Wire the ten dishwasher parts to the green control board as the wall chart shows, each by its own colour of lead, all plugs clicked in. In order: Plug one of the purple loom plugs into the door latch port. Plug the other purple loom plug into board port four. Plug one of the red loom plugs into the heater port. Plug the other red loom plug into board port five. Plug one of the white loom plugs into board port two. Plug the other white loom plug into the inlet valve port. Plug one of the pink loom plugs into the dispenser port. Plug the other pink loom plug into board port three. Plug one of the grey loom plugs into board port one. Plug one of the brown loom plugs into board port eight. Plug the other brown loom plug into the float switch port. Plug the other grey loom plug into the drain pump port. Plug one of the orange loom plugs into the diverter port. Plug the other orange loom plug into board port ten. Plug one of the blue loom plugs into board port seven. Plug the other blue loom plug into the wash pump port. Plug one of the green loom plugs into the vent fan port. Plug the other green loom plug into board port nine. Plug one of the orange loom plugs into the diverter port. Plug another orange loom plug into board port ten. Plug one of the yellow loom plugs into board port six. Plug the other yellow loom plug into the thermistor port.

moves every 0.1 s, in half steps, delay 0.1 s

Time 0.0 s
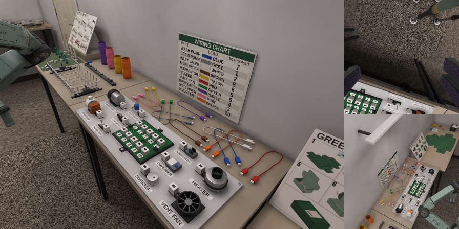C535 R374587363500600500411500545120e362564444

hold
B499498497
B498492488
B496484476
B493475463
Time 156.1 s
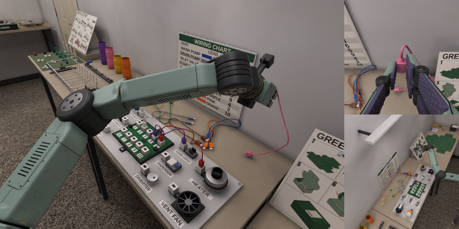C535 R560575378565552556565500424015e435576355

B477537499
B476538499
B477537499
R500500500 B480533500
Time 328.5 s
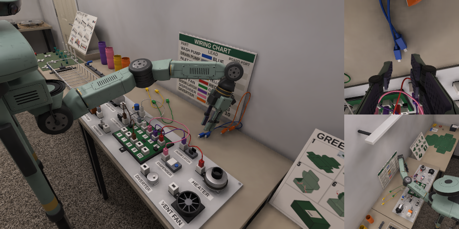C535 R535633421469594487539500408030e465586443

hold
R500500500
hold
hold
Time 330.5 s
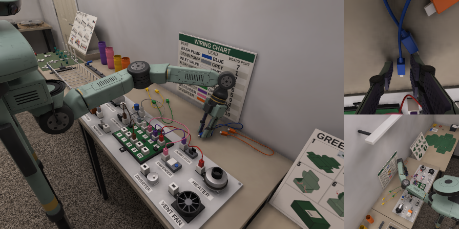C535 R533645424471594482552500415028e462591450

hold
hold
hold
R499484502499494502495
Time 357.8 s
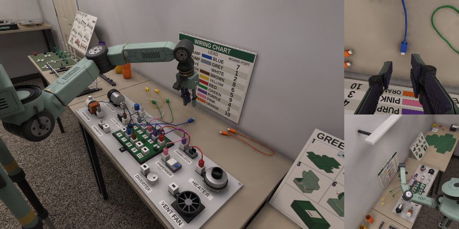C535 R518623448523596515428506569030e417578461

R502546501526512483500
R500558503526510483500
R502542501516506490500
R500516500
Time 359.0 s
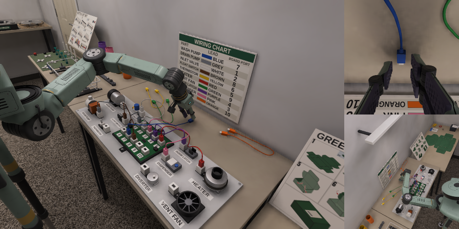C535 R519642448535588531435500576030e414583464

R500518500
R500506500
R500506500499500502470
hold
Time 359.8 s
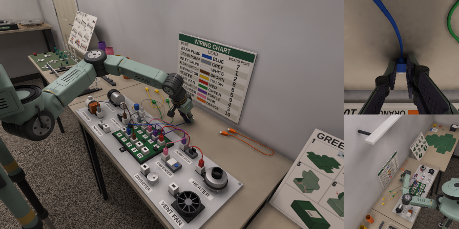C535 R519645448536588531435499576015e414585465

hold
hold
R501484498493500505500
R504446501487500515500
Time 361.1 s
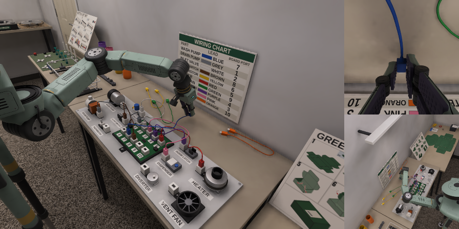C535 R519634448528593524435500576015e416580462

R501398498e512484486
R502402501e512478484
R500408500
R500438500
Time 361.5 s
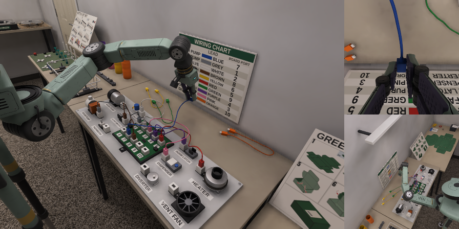C535 R519612448528593523435500576015e417575459

R500474500
hold
hold
hold
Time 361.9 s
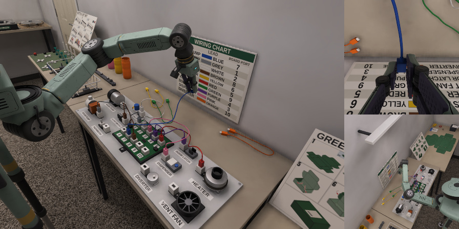C535 R519604448528593524435500576015e418571457

hold
B499503500
B495508500
B491515500
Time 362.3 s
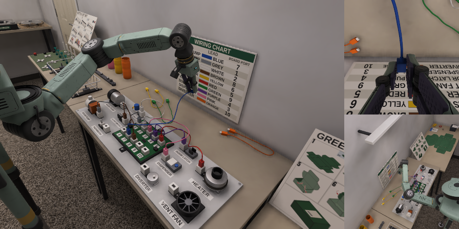C535 R519604449528593524435500576015e417571458

B486522500
B483527500
B480532501
B478536501
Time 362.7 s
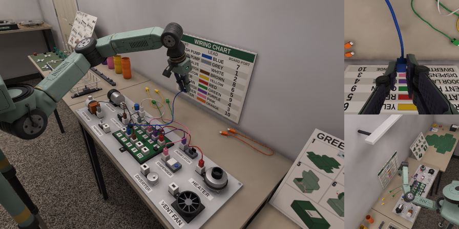C535 R508604452528593524435500576015e405571462

B476540500
B475541500
B473543500
B472544501
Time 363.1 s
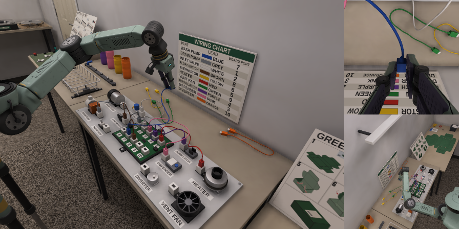C535 R492604457528593524435500576015e391571466

B473544501
B474542501
B475540500
B477537500
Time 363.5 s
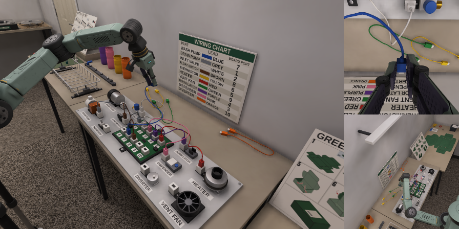C535 R472604464528593524435500576015e371571472

B480532500
B483528500
B487522500
B490516501
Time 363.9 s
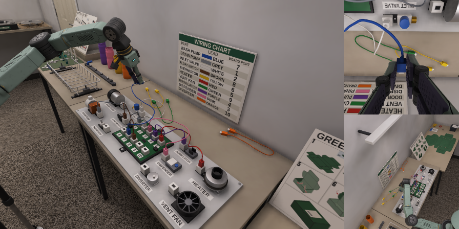C535 R456604469528593524435500576015e355571477

B494510501
hold
hold
hold
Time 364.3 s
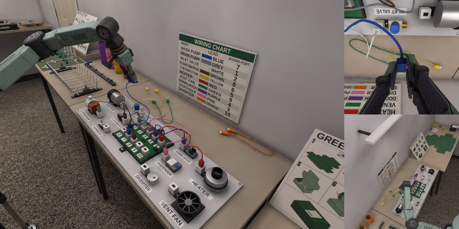C535 R450604471528593524435500576015e350571479

hold
hold
hold
hold
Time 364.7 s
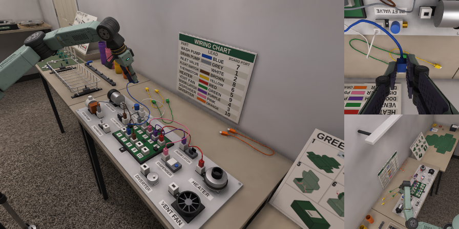C535 R451604470528593524435500576015e350571479

hold
R499500502500498500500
R497502503499494502500
R498504506497486503500
R496508507495480506500
R494510510493472508500
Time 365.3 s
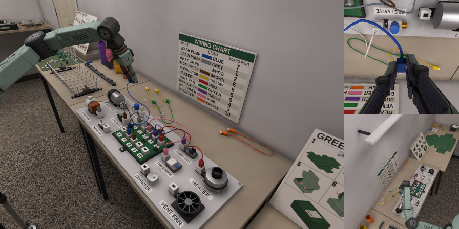C535 R450604471526594524431500572015e350571479

R492514512491464508500
R490514515489456509500e522512490
R488518516485450511500
R487520518481442510500
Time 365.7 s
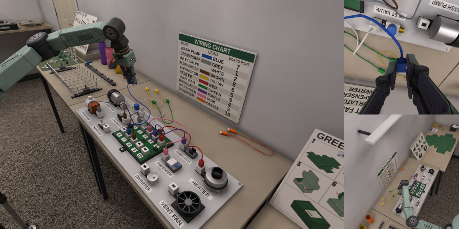C535 R448607474513597522413500550015e356573476

R485518517476438509500
R484518515473434506500
R487518512470432503500
R485518511470430500500
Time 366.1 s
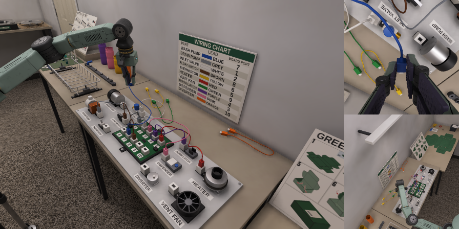C535 R445611477501600508400500507015e358576476

R486516509470432498500
R488514508471434493500e471532533
R489512506471434488500e456540544
R490512505474434485500e442544548
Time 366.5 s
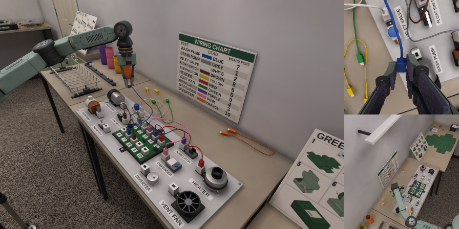C535 R443614479505599488409499459015e352582482

R489510504475434483500e435542547
R490510502477434480500e428548546
R490508502480434477500e423546542
R492508501483436477500e421544535
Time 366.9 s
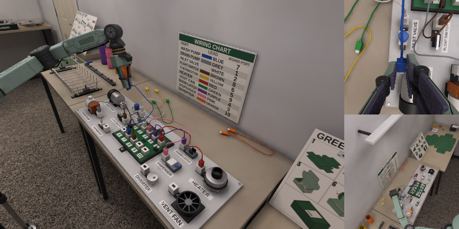C535 R441617479526594479437500422015e338591491

R490508499484436476500e423548530
R490506499488440474500e425544525
R490506499491444474500e432532517
R490506499496446475500e441524512
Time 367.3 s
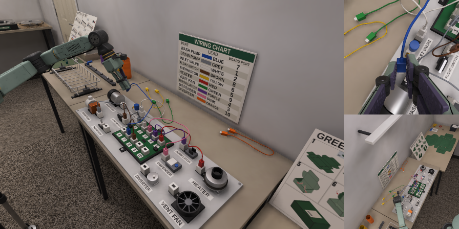C535 R439618479550585488477500403015e323600496

R490506496497448476500e451516507
R488504495499454477500e458508506
R488506495500458479500e469502502
R490502494503460479500e472492502
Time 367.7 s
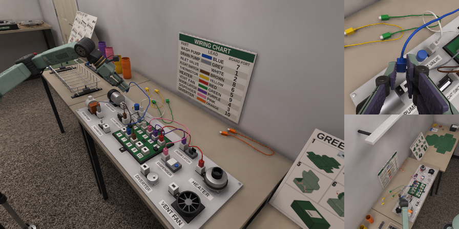C535 R437619479565576507512499401015e314602497

R488504492504462480500e482488500
R488502492505466483500e490482499
R488504492506468484500e493474499
R488502492508472485500e500468497
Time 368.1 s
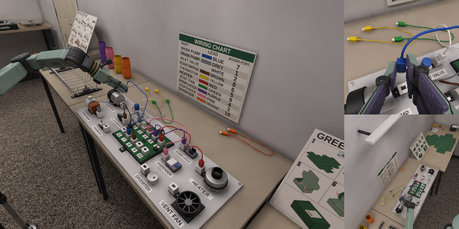C535 R434620477570565527537499407015e311598497

R488502489508476485500e504468495
R488502489506478487500e510470495
R489502488505480488500e514466493
R489502488506482490500e514464493
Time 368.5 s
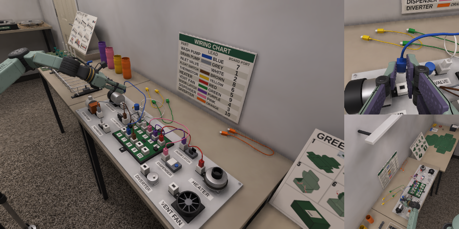C535 R432620475571556543552499415015e312592496

R489500488507486492500e514466493
R489500491505488494500e515470492
R491500492504492495500e512476492
R494502495504494495500e508480494
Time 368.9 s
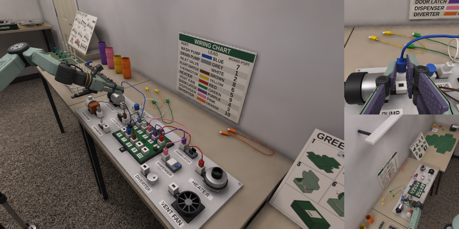C535 R430620473569551551560499420015e314587495

R495502496503496497500e507486495
Re505494497
hold
hold
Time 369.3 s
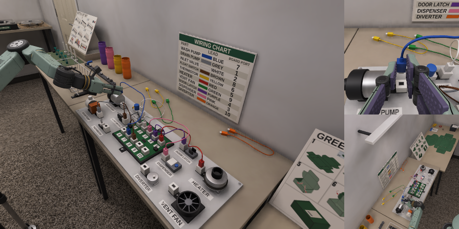C535 R429621472569548554562499422015e316584494

hold
R503542500500498497500
R503578500498498496500
R503574500e512538508
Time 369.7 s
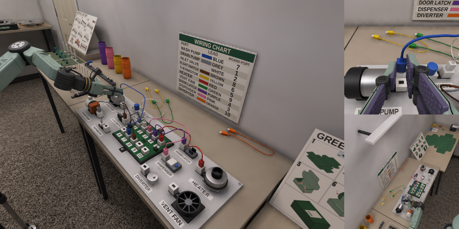C535 R429628472569547555563498422015e317589495

R500534500
R498514499
R500512500
R502514501
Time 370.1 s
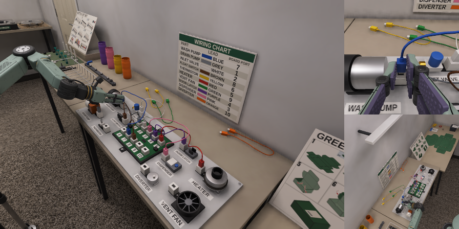C535 R429633472569547555563498422015e318591496

R500516500499500502500
R502522501497500503500
R502526501495500506500
R502526501
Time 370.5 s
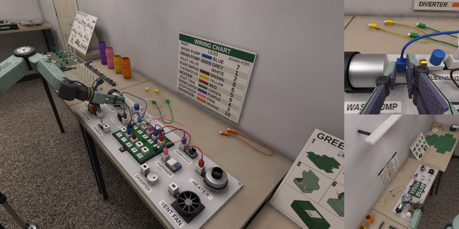C535 R429635473568548554563498423015e318592496

R502522501
hold
hold
R503506503500500500510
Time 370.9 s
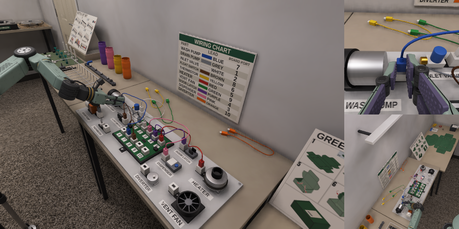C535 R429636473568551554563498423015e318592496

R503500503500500500511
hold
R502498501
hold
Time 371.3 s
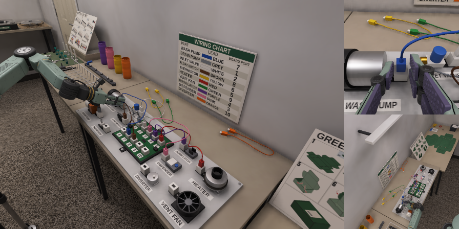C535 R429636472567551553563497422026e318592496

R497496497
R472478478
R448460459e480468496
R454466465
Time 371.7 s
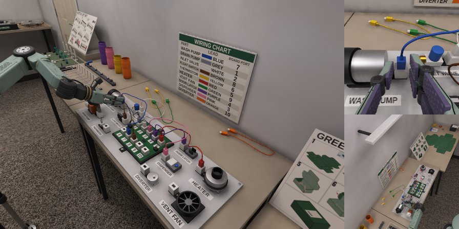C535 R424632468568551553563497422026e316589496

hold
hold
hold
R498498499
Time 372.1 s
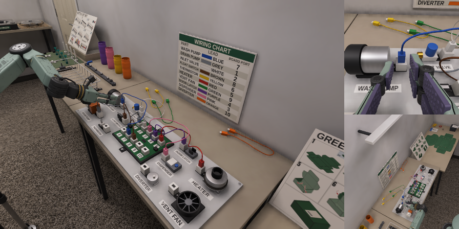C535 R422630467568551554563498423026e315588495

B499501500
R500500500 B494506500
B486515500
B479523500
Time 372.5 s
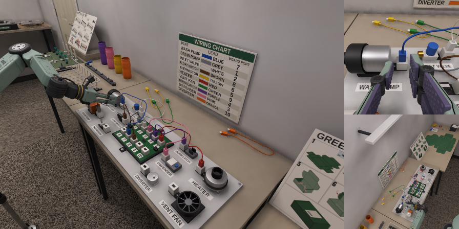C535 R420631467567551554563498423026e314588495

B478523500
B484516500
hold
hold
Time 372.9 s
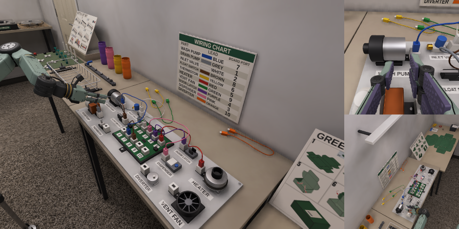C535 R408630468568550554563497423026e302588496

hold
hold
hold
hold
